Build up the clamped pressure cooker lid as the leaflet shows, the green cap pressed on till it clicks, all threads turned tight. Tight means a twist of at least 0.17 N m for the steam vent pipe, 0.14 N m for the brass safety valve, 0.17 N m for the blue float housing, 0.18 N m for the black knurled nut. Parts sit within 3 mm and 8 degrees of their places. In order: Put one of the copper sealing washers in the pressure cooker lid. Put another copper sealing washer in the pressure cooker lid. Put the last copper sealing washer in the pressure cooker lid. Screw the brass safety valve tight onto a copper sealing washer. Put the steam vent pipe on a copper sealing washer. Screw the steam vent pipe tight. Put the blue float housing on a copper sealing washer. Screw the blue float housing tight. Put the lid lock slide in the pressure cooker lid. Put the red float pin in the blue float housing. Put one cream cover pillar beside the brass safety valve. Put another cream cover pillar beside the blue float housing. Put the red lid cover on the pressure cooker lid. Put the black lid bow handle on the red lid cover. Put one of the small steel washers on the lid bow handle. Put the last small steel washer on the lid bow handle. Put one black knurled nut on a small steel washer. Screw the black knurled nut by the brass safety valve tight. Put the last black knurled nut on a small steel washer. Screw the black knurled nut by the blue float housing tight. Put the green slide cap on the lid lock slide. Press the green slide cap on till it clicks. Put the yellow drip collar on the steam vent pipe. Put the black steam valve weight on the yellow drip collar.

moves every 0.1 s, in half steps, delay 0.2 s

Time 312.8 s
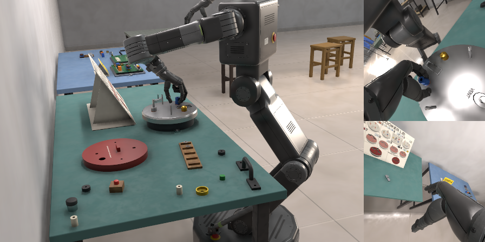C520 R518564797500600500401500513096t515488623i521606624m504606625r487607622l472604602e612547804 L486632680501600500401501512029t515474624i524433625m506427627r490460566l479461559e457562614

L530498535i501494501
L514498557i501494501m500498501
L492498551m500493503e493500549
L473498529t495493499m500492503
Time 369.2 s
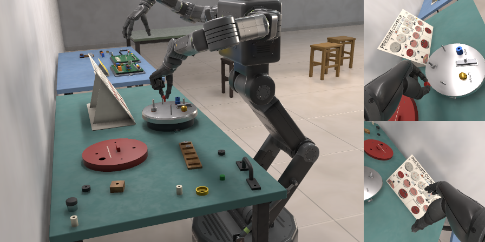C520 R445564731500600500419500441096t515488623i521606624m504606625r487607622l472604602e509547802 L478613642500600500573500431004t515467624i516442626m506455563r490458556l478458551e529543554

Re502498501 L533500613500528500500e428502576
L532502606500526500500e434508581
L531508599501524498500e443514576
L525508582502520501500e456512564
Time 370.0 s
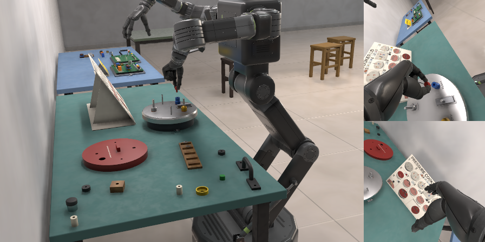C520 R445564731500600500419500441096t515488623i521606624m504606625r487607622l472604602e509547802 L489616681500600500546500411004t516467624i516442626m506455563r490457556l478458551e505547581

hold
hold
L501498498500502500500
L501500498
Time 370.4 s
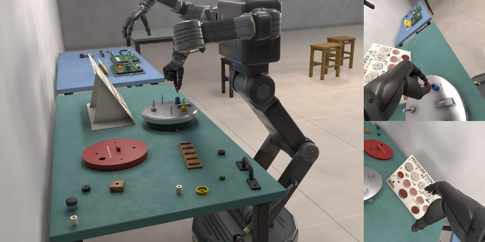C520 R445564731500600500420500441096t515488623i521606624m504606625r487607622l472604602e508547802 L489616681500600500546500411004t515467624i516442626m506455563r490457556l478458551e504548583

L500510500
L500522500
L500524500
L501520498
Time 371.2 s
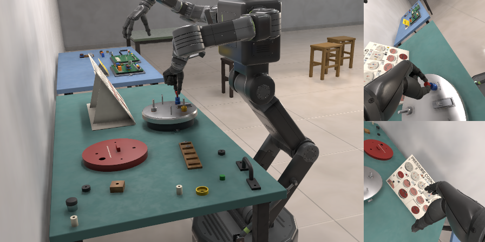C520 R445564731500600500419500441096t515488623i521606624m504606625r487607622l472604602e509547802 L489621681500600500545500411004t515467624i516442626m506455563r490457556l478458551e504552583

hold
hold
hold
hold
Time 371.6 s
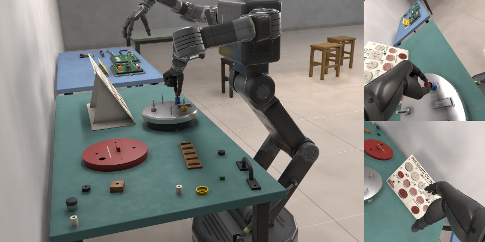C520 R445564731500600500420500441096t515488623i521606624m504606625r487607622l472604602e509547802 L489623681500600500545500411004t515467624i516442626m506455563r490457556l478458551e504553583

hold
hold
L502498496
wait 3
L501504498
L501510498
L501510498
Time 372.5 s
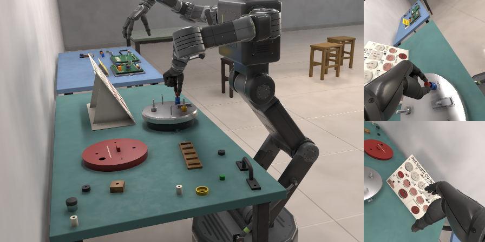C520 R445564731500600500419500441096t515488623i521606624m504606625r487607622l472604602e509547802 L489623681500600500545500411004t515467624i516442626m506455563r490457556l478458551e504553583

L501506498t501491497i501509497
Lt500497499i500503499
Lt500501500i500499500
Lt500501500i500499500
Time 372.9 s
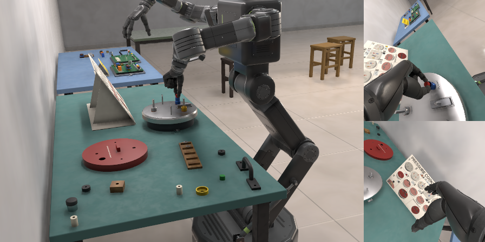C520 R445564731500600500419500441096t515488623i521606624m504606625r487607622l472604602e509547802 L489625681500600500545500411004t516467624i516442626m506455563r490457556l478458551e504554583

Lt500502500i500498500
Lt500502500i500498500
Lt500505500i499493500m500500502r500501501l500501501
Lt500506500i499492500r500501502l500500503
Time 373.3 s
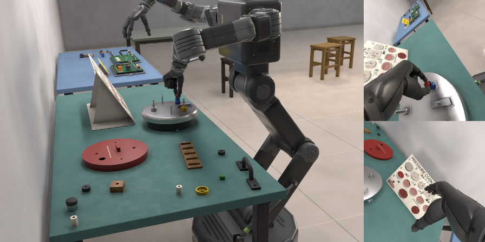C520 R445564731500600500420500441096t515488623i521606624m504606625r487607622l472604602e509547802 L489625681500600500545500411007t515469624i516440626m506455563r490457556l478458551e504554583

Lt500503500m500501507r500502506l500501504
Lt500501500m500503506r500501504l501502506
Lm500501506r500501507
Lm500500505r500501505l500500502 E508500
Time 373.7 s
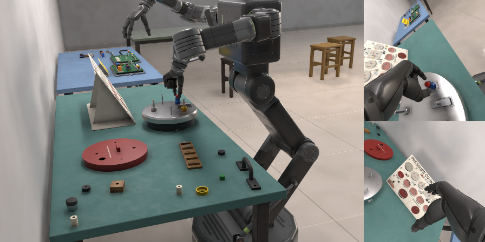C520 R445564731500600500420500441096t515488623i521606624m504606625r487607622l472604602e509547802 L489625681500600500545500411016t515475624i515432626m506456566r490458559l478459554e504554583

Lr500501503l500500502 E531500
Lr500500501 E558500
Lr500500501 E575500
E571500
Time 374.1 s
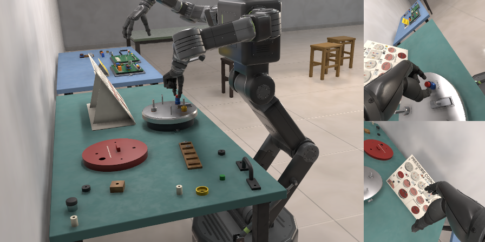C520 R445564731500600500419500441096t515488623i521606624m504606625r487607622l472604602e509547802 L489625681500600500545500411016t515475624i515431626m506457573r490460565l478460558e504554583

Ll501501500 E548500
hold
hold
hold
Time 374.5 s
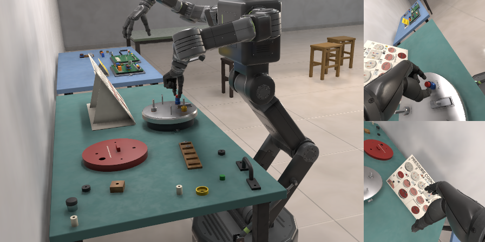C520 R445564731500600500419500441096t515488623i521606624m504606625r487607622l472604602e509547802 L489625681500600500545500411016t515475624i515431626m506457574r490460566l478461559e504554583

hold
hold
hold
L501480493500498500500
L502462483
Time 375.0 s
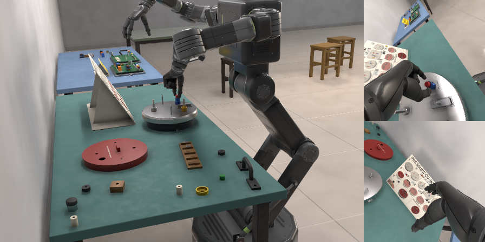C520 R445564731500600500419500441096t515488623i521606624m504606625r487607622l472604602e509547802 L489625681500600500545500411016t515475624i515431626m506457574r490460566l479461559e504554583

L503456462500496500500
L503466438500494500500e530464446
L504476419500494500500e543464433
L504488411500494500500
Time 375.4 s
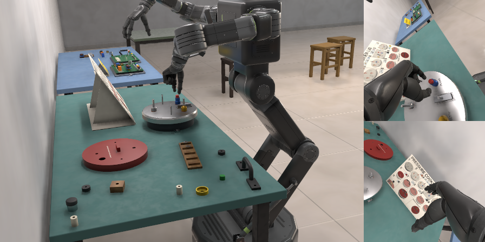C520 R445564731500600500419500441096t515488623i521606624m504606625r487607622l472604602e509547802 L489618676500600500547500412016t515475624i515431626m506457574r490460566l479461559e506550580

L504506414500494500500
L501516425500494500500
L502516453
hold
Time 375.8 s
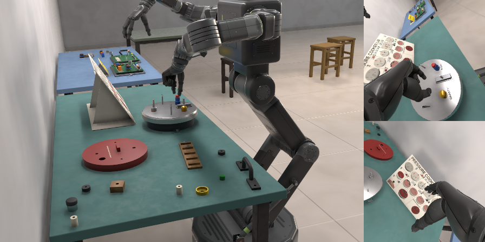C520 R445564731500600500420500441096t515488623i521606624m504606625r487607622l472604602e508547802 L489617659500600500551501414016t515475624i515431626m506457574r490460566l479461559e516546566

L503500497
hold
L501498499500498500500
hold
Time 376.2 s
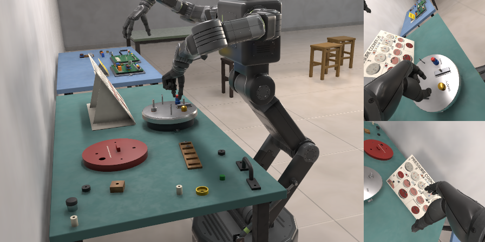C520 R445564731500600500420500441096t515488623i521606624m504606625r487607622l472604602e509547802 L489619655500600500552500415016t515475624i515431626m506457574r490460566l479461559e520546562

hold
hold
Lt500501500i500499500m500500501
Lt500509502i500489502m499499510
Lt500522502i503477501m498485535
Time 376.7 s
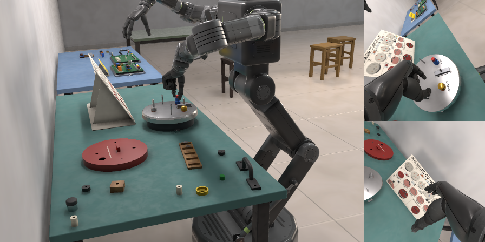C520 R445564731500600500419500441096t515488623i521606624m504606625r487607622l472604602e509547802 L489619655500600500553500415016t515475624i515431626m506457574r490460566l479461559e520546561

Lt500530500i506470499m499463547
Lt500527497i505477497m499443536
Li506487497m502458515
Lt500507498m502474502
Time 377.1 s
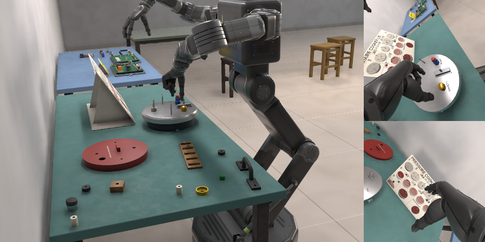C520 R445564731500600500420500441096t515488623i521606624m504606625r487607622l472604602e509547802 L489619655500600500553500415056t515496627i518407627m505442611r490460566l479461559e520546561

Lm501489499
hold
L501494484t500495501i500505500m500507499
L503486462500498500500t500489501i500511500m500512500
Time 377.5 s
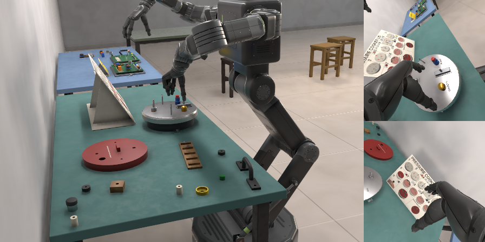C520 R445564731500600500419500441096t515488623i521606624m504606625r487607622l472604602e509547802 L489619655500600500553500415096t515512623i524396625m506396626r490460566l479461559e520546561

L503482432500494500500t500488501m500513500
L503486408500492500500t500488500i500506498m500513500e573470445
L503490391500490500500t500488500i500507499m500512500e584470444
L504494387500490500500t500488500i500512500m500512500e593476450
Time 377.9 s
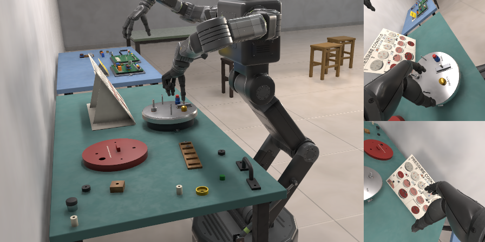C520 R445564731500600500419500441096t515488623i521606624m504606625r487607622l472604602e509547802 L489617649500600500554500416080t515501625i523407626m506406625r490460566l479461559e526544557

L504498387500490500500t500488500i500513500m500512500
L503500385500490500500t500490500i500513500m500512500
L502504382500490497500t500491500i500511500m500505500
L502504382499492499500t500492500i500504500m500505500
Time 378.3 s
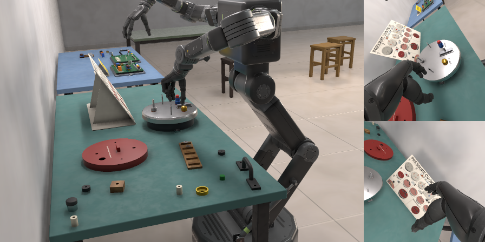C520 R445564731500600500419500441096t515488623i521606624m504606625r487607622l472604602e509546802 L490616626499600500560501420051t515487625i523419625m506422625r490460566l479461559e544539546

L502504382500492500500t500497500i500504500
L502506382500490500500t500501500i501500500m501500500
L504508384499490499500t500496499i500503500m500502500r500500499
L503508385499490499500t500498500i500501500m500501500r499500500
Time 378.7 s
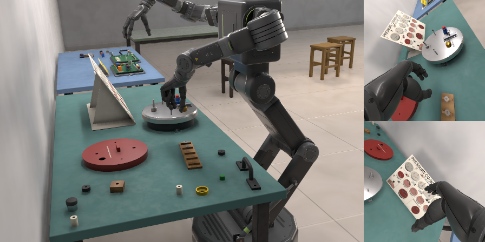C520 R445564731500600500420500441096t515488623i521606624m504606625r487607622l472604602e509546802 L490617603500600501565501424033t515477625i523429625m506430625r490460566l479461559e563541540

L503508385500490500500t500496500m500502500r500500499
L501510384499490501500t500501500m500499500r500500501
L503512385497492500500t500501500m500499500
L503512385499492499500
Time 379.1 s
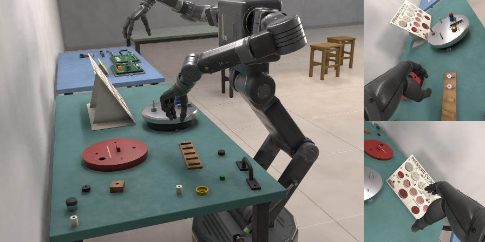C520 R445564731500600500419500441096t515488623i521606624m504606625r487607622l472604602e509546802 L491618580500600501570501429029t515475624i524431625m506431625r490460566l479461559e575544539

L501514384500490500500e504502498
L501516387500490500500e496500499
L500518385499490501500e489502500
L501520390499490499500
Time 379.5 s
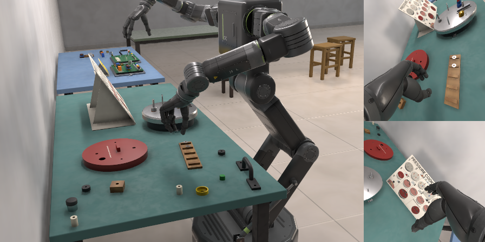C520 R445564731500600500419500441096t515488623i521606624m504606625r487607622l472604602e509546802 L491621556500600501575500434030t515476624i524431625m506430625r490460567l479461559e579546539

L501524390499490499500
L501530390499490499500
L501534392499490501500
L502540398499490501500
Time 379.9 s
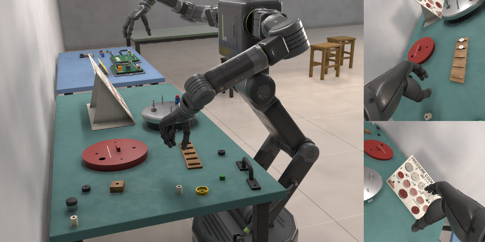C520 R445564730500600500420500441096t515488623i521606624m504606625r487607622l472604602e509547802 L491625533500600501579500439030t515476624i524431625m506430625r490460567l479461559e575547539

L502546418497492500500e445552509
L501554443499494499500e448560515
L502546469e464552516
L501524487e481524509
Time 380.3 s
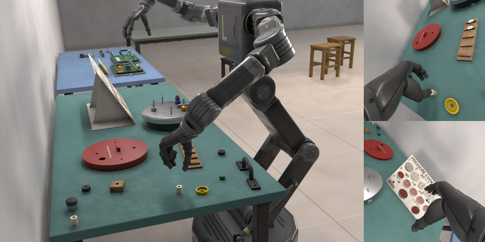C520 R445564730500600500419500441096t515488623i521606624m504606625r487607622l472604602e509547802 L492633513499600501583501444030t515476624i524431625m506430625r490460567l479461559e564555540

Le496504502
hold
hold
hold
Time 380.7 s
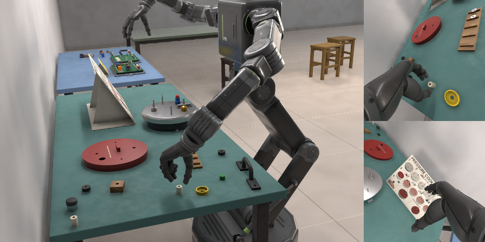C520 R445564730500600500420500441096t515488623i521606624m504606625r487607622l472604602e509547802 L492640509500600501584500445030t515476624i524431625m506430625r490460567l479461559e559561542

hold
hold
L499498501
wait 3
L500512503
L499526504
L499534504e492532512
